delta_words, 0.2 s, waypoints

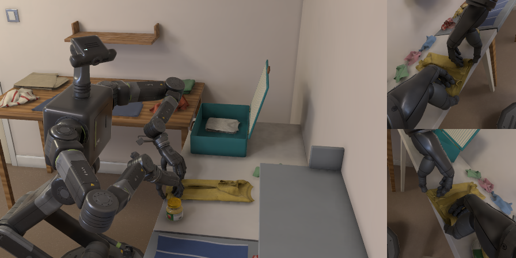R -99 935 1342, 3 99 14, 86 -10 50, 30, tips 15 24 124, 21 69 125, 4 69 125, -13 70 122, -28 72 109. L -97 934 1444, -2 99 -14, -77 7 63, 30, tips 15 -24 125, 21 -69 125, 4 -69 125, -12 -70 122, -28 -71 109. Base. Camera 951, 0 44 90, 100 0 0

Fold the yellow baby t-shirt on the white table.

R right 3 down 1 tipaway 0 close 11t500507500i500494500m500494500r500491500l500493500 L right 3 down 2 near 1 tipaway 0 close 13t500493499i500507500m500506500r500509500l500507500 B501500500
